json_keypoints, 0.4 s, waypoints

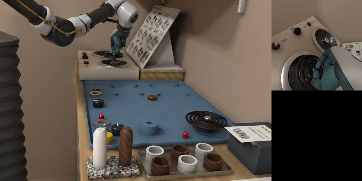R 606 -55 103, -1 2 -100, 39 92 1, 0, tips 17 35 107, 18 56 108, 6 45 63, -10 43 56, -22 41 51. Base. Camera -223 -1050 369, 66 68 -32, 73 -68 6
{"arm": {"points": [606.8, -57.2, 223.4, 601.9, -64.7, 103.3, 609.8, -46.1, 103.5], "thumb": [16.9, 35.3, 107.1], "index": [18.5, 55.8, 108.4], "middle": [6.3, 45.3, 62.7], "ring": [-9.9, 43.1, 55.8], "little": [-22.4, 41.4, 50.8]}, "base": [0.0, 0.0, 0.000]}

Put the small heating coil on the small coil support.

{"arm": {"points": [610.6, -59.2, 212.3, 603.0, -65.3, 92.3, 611.3, -47.1, 92.5], "thumb": [19.2, 51.7, 96.5], "index": [22.3, 41.0, 97.7], "middle": [6.3, 44.8, 63.1], "ring": [-10.0, 43.3, 55.7], "little": [-22.1, 41.4, 50.7]}, "base": [0.1, 0.0, 0.000]}
